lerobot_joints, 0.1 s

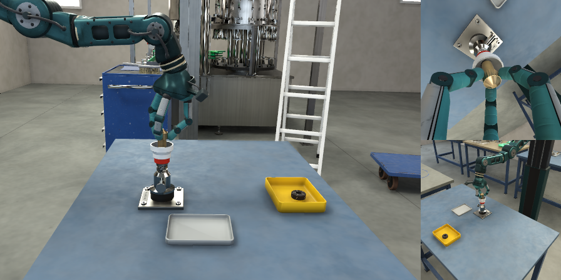R joints 8 58 36 8 -70 161, 656 -76 179, -25 -4 -97, -95 -17 25, 26, tips 0 -21 151, 19 11 151, -18 10 151. Torso joints 807. Base. Camera 646 -929 416, 14 95 -28, 99 -14 3
{"j1.pos": 7.8, "j2.pos": 57.6, "j3.pos": 36.2, "j4.pos": 7.9, "j5.pos": -69.6, "j6.pos": 161.1, "grip.pos": 17, "thumb_x.pos": 0.0, "thumb_y.pos": -20.9, "thumb_z.pos": 151.1, "index_x.pos": 19.2, "index_y.pos": 11.1, "index_z.pos": 151.3, "middle_x.pos": -17.6, "middle_y.pos": 10.2, "middle_z.pos": 151.2, "t1.pos": 807.2, "forward.pos": 0.0, "left.pos": 0.0, "turn_left.pos": 0.0}

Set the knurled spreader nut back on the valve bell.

{"j1.pos": 7.9, "j2.pos": 58.1, "j3.pos": 35.1, "j4.pos": 13.9, "j5.pos": -72.4, "j6.pos": 143.8, "grip.pos": 19, "thumb_x.pos": 0.0, "thumb_y.pos": -22.1, "thumb_z.pos": 150.9, "index_x.pos": 20.2, "index_y.pos": 12.1, "index_z.pos": 151.3, "middle_x.pos": -19.6, "middle_y.pos": 11.1, "middle_z.pos": 151.2, "t1.pos": 807.3, "forward.pos": 0.2, "left.pos": 0.0, "turn_left.pos": 0.0}
